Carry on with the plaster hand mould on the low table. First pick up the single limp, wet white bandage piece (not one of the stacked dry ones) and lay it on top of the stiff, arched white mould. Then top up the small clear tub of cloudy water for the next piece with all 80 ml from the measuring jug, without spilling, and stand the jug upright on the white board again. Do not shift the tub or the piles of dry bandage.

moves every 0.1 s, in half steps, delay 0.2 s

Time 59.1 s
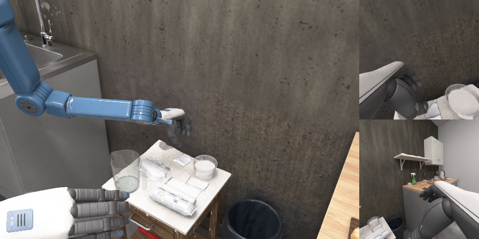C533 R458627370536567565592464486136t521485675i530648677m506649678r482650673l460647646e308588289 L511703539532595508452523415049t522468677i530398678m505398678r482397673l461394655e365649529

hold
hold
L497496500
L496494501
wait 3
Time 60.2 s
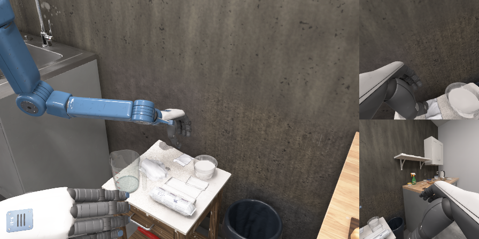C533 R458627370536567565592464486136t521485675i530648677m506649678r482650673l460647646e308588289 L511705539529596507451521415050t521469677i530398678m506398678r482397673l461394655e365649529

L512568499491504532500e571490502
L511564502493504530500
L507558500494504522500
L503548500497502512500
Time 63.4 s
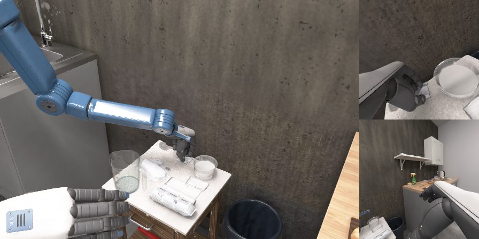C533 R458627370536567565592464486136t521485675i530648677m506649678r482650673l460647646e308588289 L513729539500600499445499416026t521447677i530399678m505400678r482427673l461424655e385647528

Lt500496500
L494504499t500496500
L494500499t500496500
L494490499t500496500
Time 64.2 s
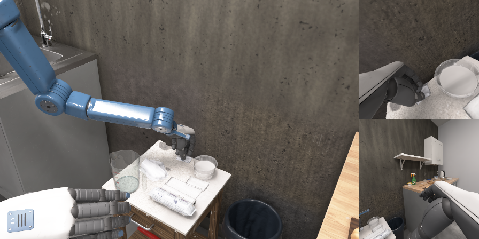C533 R459627370536567565592464486136t521485675i530648677m506649678r482650673l460647646e308588289 L512726539500600499445499416018t522439677i530400678m505399678r482430673l461427655e384647528

L492426499508498474500t502477489i499515496m500509497r500482500
L492432499508498474500t499506503i500499501m500501501r500505500l501507499
L492440499505498476500t499514505i501499501m500501501r500505500l500506500
L494454499504498482500t499515505i501500502m500502502r500506500l500505500
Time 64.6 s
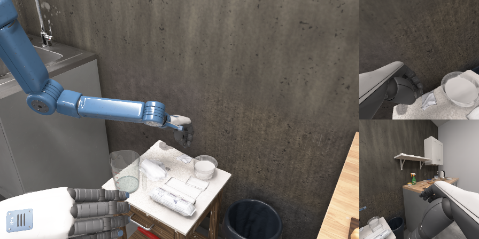C533 R458627370536567565592464486136t521485675i530648677m506649678r482650673l460647646e308587289 L512712538516599504447512416000t522424671i529409676m506407676r482408673l461405655e375648530

L496466498505498486500i500504500m500504500r500504500l500503500
L496482498i500505500m500505500r500506500l500505500
L497492500500500497500i500506500m500505500r500506500l500505500
L498496501499500498500i500505500m500505500r500506500l500505500
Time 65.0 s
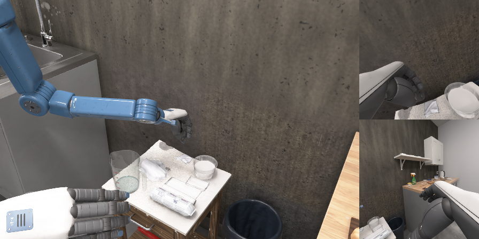C533 R458627370536567565592464486136t521485675i530648677m506649678r482650673l460647646e308587289 L512703538528596508450522416009t521439677i530410678m506408678r482416673l461414655e368649530

Li500505500m500505500r500506500l500505500
Li500506500m500505500r500505500l500505500
Lt501508500i500504500m500505500r500495499l500497500
L500510500499500506500t500512500i500499500m499500500r500491499l500492500
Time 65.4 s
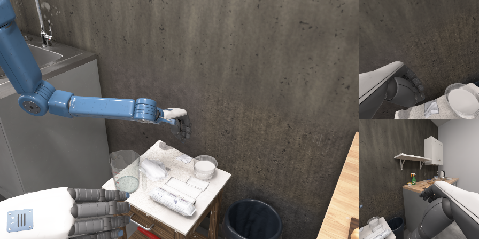C533 R458627370536567565592464486136t521485675i530648677m506649678r482650673l460647646e308588289 L512703538529596508450522416003t521440677i530416678m506415678r482424673l460420655e367649530

L503524500498500511500t500514500i500493500m500495500r500491499e527496503
L506534501496502515500t500512500i500490500m500491500r500489500l500491500
L504540502493502518500t500511500i500489500m500489500r500488501l501489500
L503542500494502519500t500511500i500489500m500489500r500488501l500486500
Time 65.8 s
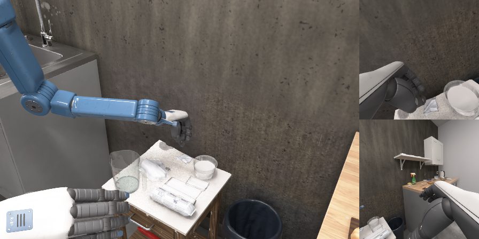C533 R458627370536567565592464486136t521485675i530648677m506649678r482650673l460647646e308588289 L512707538523597507449518416017t521453677i530415678m506414678r482416672l460414655e370649530

L504538502494502519500t500509500i500492500m500492500r500491500l500489500
L504538502496502518500
L504538502495502516500i500498500
L502536499497500512500
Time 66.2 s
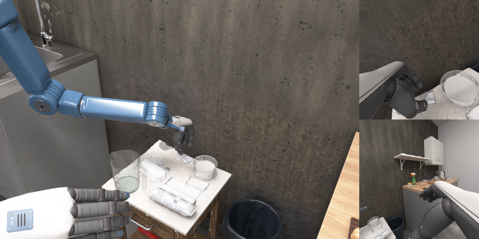C533 R458627370536567565592464486136t521485675i530648677m506649678r482650673l460647646e308588289 L513716539509600502446507416042t521465677i530402678m506402678r482402673l461398655e377648530

L503530500499500508500
L500526500499500506500
L500522500
L497518500
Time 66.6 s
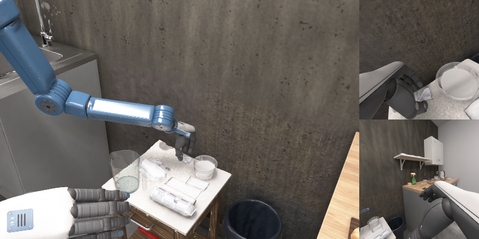C533 R458627370536567565592464486136t521485675i530648677m506649678r482650673l460647646e308588289 L513725539500600500445500416044t521466677i530401678m506401678r482400672l461397655e384647528

L497516500e507498502
L497508500e507498502
hold
hold
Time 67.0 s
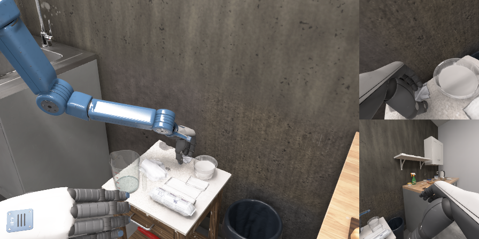C533 R458627370536567565592464486136t521485675i530648677m506649678r482650673l460647646e308588289 L513729539500600500445500416043t521466677i530401678m506402678r482400672l461397655e385647528

hold
Lm500499500
Lt500499500i500501500l500501500
Lt500495500i500504500m500504500r500504500l500504500
Li500505500l500505500
Lt500495500i500506500r500504500l500505500
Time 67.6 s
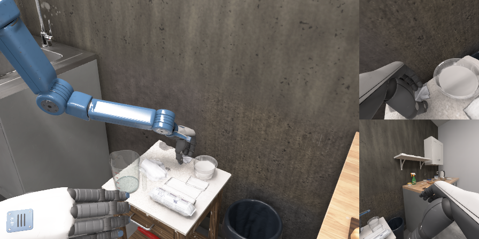C533 R458627370536567565592464486136t521485675i530648677m506649678r482650673l460647646e308587289 L513729539500600500445500416043t521466677i530401678m506401677r482400672l461398655e385647528

Lt500496500i500507499m500504500r500504500l500505500
Lt500496500i500502499m500504500r500504500l500505500
Lt500496500m500504500r500504500l500506500
Lt500496500m500504500r500504500l500506500
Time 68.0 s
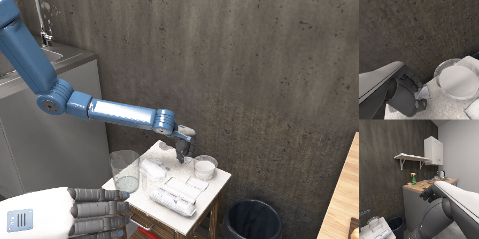C533 R458627370536567565592464486136t521485675i530648677m506649678r482650673l460647646e308587289 L514729539500600500446500416033t521460677i530403679m506407678r482406672l461405655e385647528

Lt500496500i500501500m500504500r500504500l500506500
Lt500495500i500501500m500504500r500504500l500506500
Lt500495500m500505500r500504500l500506500
Lt500495500i500501500m500505500r500504500l500506500
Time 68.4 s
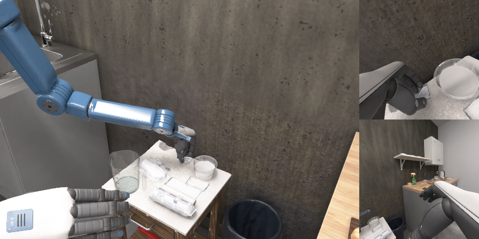C533 R458627370536567565592464486136t521485675i530648677m506649678r482650673l460647646e308587289 L513729539500600500445500416027t521456677i530402678m506411678r482411672l461412655e385647528

Lt500495500m500505500r500504500l500506500
Lt500495500m500505500r500505500l500506500
Lt500495500m500505500r500505500l501506500
Lt500494500m500505500r500505500l501506500
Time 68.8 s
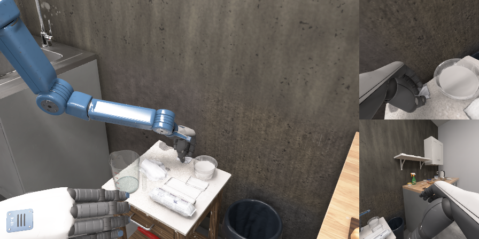C533 R458627370536567565592464486136t521485675i530648677m506649678r482650673l460647646e308587289 L513729539500600499445500416019t521450677i530402678m506418678r482416672l460420655e385647528

Lt500494500m500505500r500505500
Lt500494499m500505500r500505500
Lt500493499m500505500r500505500
Lm500505500r500505500
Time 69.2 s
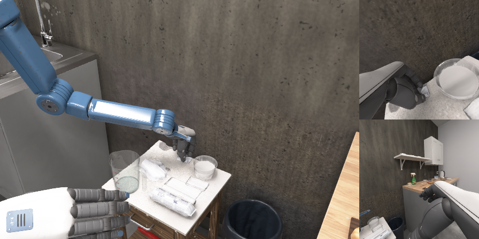C533 R458627370536567565592464486136t521485675i530648677m506649678r482650673l460647646e308587289 L513729539500600499445500416010t521445677i530402678m506424678r482423673l461427655e385647528

Lt500496500m500505500r500505500
L496502498i500502499m500501499r500497500l499497500
Lt501489496i500508498m500504498r500494500l500492500
Lt502480492i499513497m501506497l500493500
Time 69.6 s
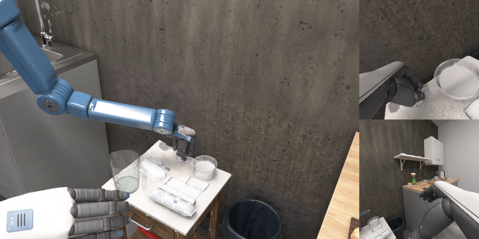C533 R458627370536567565592464486136t521485675i530648677m506649678r482650673l460647646e308587289 L514729539500600500445500416002t522439677i530403678m506428679r482429673l461427655e385646528

Lt502476489i499514497m501508496
Li499509498m501507497
hold
Lt501485493
hold
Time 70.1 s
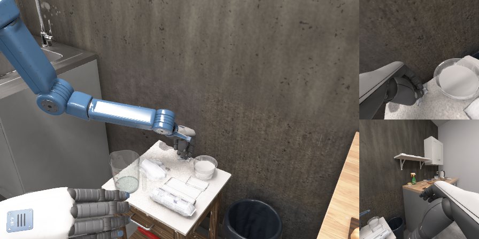C533 R458627370536567565592464486136t521485675i530648677m506649678r482650673l460647646e308587289 L513729539500600500445500416000t524429673i529411677m506430677r482423673l461420655e385647528

hold
L496498498
L496494498
L496488498
L496480498
L495468494502502499500
L491460492502502496500
L489450488506504491500
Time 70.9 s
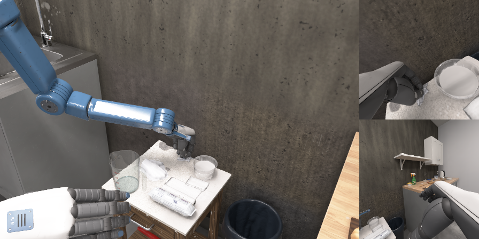C533 R458627370536567565592464486136t521485675i530648677m506649678r482650673l460647646e308587289 L513727538500600499445500416000t524429673i529411677m506431677r482423673l461420655e385647528

L486442488510506487500
L484440485514508485500
L485440483514508485500e464502512
L485450486510506487500e472500513
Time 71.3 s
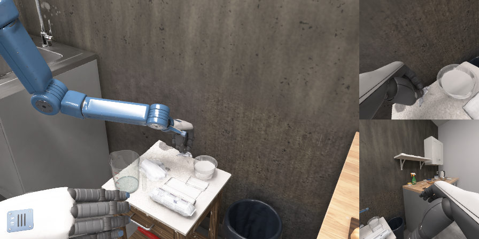C533 R458627370536567565592464486136t521485675i530648677m506649678r482650673l460647646e308587289 L511717537506600504443507418000t524429673i529411677m506431677r482423673l461420655e378648529

L488460491507504490500
L494476495505502494500
hold
hold
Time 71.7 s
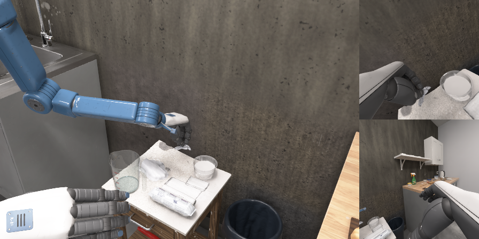C533 R458627370536567565592464486136t521485675i530648677m506649678r482650673l460647646e308587289 L509707534516598512441519422000t524429673i529410677m506431677r482423673l461420655e371648532

hold
hold
L493496498500506503500
L488496494499514506500
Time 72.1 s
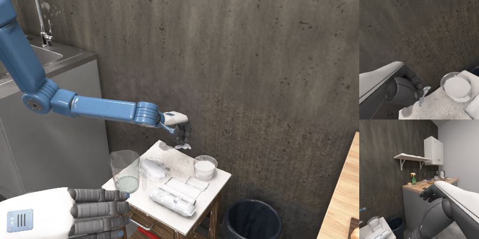C533 R458627370536567565592464486136t521485675i530648677m506649678r482650673l460647646e308587289 L509706534517598513441520422000t524429673i529410677m506431677r482423673l461420655e370648532

L484496489500520510500
L480496487501524514500
L478496487499526516500
L478496484497530517500
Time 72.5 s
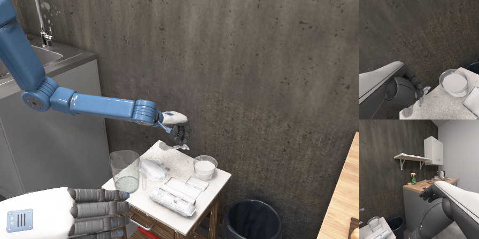C533 R458627370536567565592464486136t521485675i530648677m506649678r482650673l460647646e308587289 L507706533514598512433518428000t524429673i529410677m506431677r482423673l461420655e369647536

L477498482499530518500
L477496485500530517500
L477496485499530518500e512476550
L475496483499530518500
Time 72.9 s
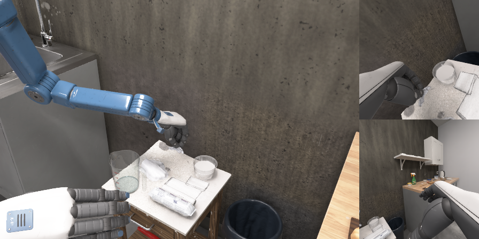C533 R458627370536567565592464486136t521485675i530648677m506649678r482650673l460647646e308587289 L502706529503599510418508443000t524428673i529410677m506431677r482423673l461419655e368644544

L477494482499530518500
L475496483499530518500
L475496483499530518500
L477496482499530518500
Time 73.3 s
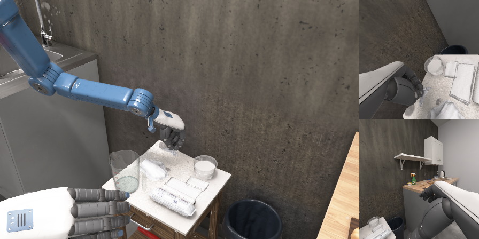C533 R458627370536567565592464486136t521485675i530648677m506649678r482650673l460647646e308587289 L497706526492599511407497463000t524428673i529410677m506431677r482423673l461419655e370639554

L477496482499530518500
L475496483499530518500
L477502485499528516500
L478510487498524514500
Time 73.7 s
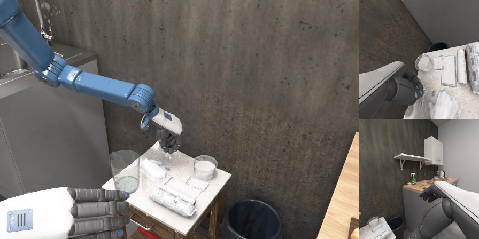C533 R458627370536567565592464486136t521485675i530648677m506649678r482650673l460647646e308587289 L492705522482597514403484484000t524428673i529410677m506431677r482423673l461419655e374633562

L477526492499514508500
L479540498
L480542500
L484534502
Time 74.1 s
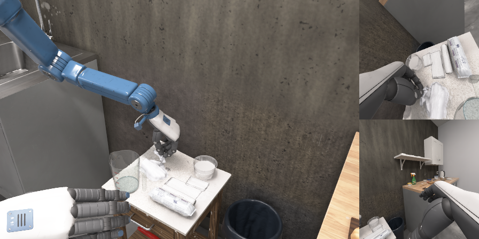C533 R458627370536567565592464486136t521485675i530648677m506649678r482650673l460647646e308587289 L487708520475595518403474501000t524428673i529410677m506431677r482423673l461419655e377630566

L486526501
L489522498
L493512500500500500500
hold
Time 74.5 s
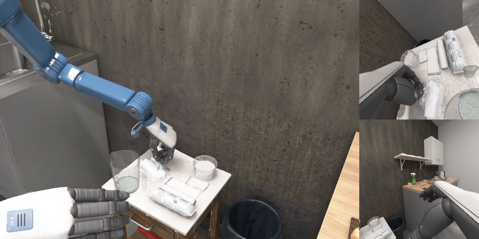C533 R458627370536567565592464486136t521485675i530648677m506649678r482650673l460647646e308587289 L484717520475595517403474501000t524428673i529410677m506431677r482423673l461419655e374632565

hold
hold
hold
L494496499t500487494i500508497m500504498r500499500
L490494500t498509503i500493502m499492502r499483504l497485503
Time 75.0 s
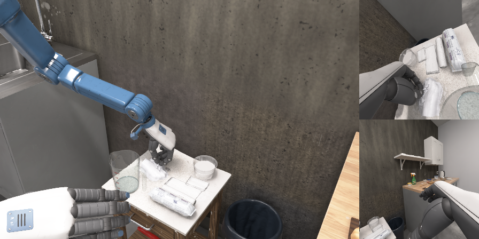C533 R458627370536567565592464486136t521485675i530648677m506649678r482650673l460647646e308587289 L483719520475595517403474501000t524428673i529410677m506431677r482423673l461419655e373632564

L487492500t498540509i500465505m499447507r499456505l496458501
L487490500t495572506i500446501m498429503r500439500l496444493
L487484500t499576499i500454497m501443499r502453497l502455489
L490474500i500476495l503476491
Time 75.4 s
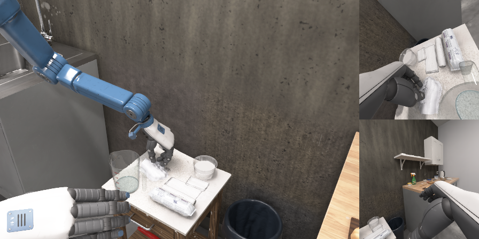C533 R458627370536567565592464486136t521485675i530648677m506649678r482650673l460647646e308587289 L481718520475595517403474501037t522452680i530387682m505399684r481391678l457389658e372632565

L493460500t501523495m501486496r500488497l503489495e506488515
L496444501
L497426500
L496414498r500498500l500499500
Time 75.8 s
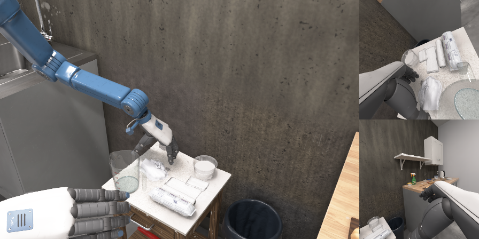C533 R458627370536567565592464486136t521485675i530648677m506649678r482650673l460647646e308587289 L480711520475595517403475501136t521515676i530352677m506355679r482353673l460354647e370630567

L490408490503496500500l500501501
L482412479509492498500l500501501
L468434459515484497500l501500500
L457460442521478495500l500499500
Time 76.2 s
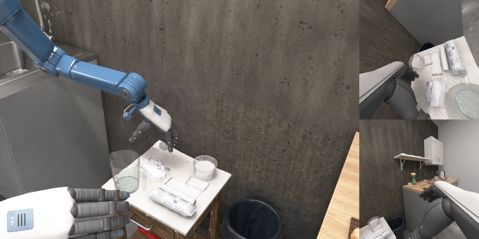C533 R458627370536567565592464486136t521485675i530648677m506649678r482650673l460647646e308587289 L479694519476595518403476499136t521516675i530352677m505351678r482350673l460353646e371627571

L452480431524476492500
L453488430526476491500
L452494431526476491500e526542424
L452494431524476492500e528540420
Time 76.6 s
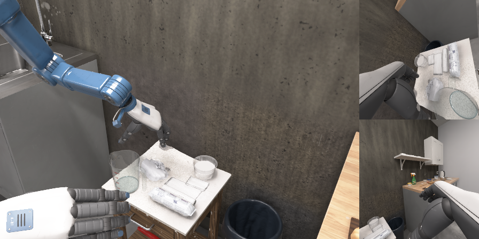C533 R458627370536567565592464486136t521485675i530648677m506649678r482650673l460647646e308587289 L470686507479594528403484480136t521516675i530351677m505351678r482350673l460354646e372633563

L457494435522478493500
L462494441521480495500e511538410
L470496455515484497500e497534415
L477498469512488499500e479532421
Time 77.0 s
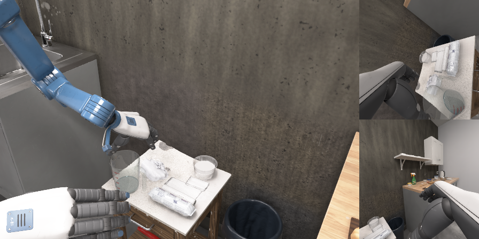C533 R458627370536567565592464486136t521485675i530648677m506649678r482650673l460647646e308588289 L461685494480589540408496462136t521516675i530351677m505351678r482350673l460354647e375641548

L487498485e481522444
hold
hold
L500500500
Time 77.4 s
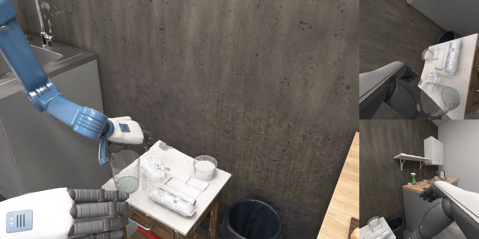C533 R458627370536567565592464486136t521485675i530648677m506649678r482650673l460647646e308588289 L457684489478587545411500455136t521516675i530351677m505351678r482350673l460354647e371647533

hold
hold
hold
L497500500
hold
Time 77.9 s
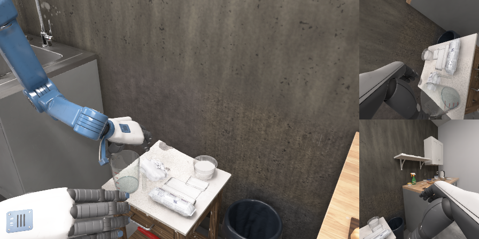C533 R458627370536567565592464486136t521485675i530648677m506649678r482650673l460647646e308588289 L457684489478587545411500455136t521516675i530351677m505351678r482350673l460354647e371648533

hold
hold
L498518507e480506487
L496542511e455512473
L492556513e438514464
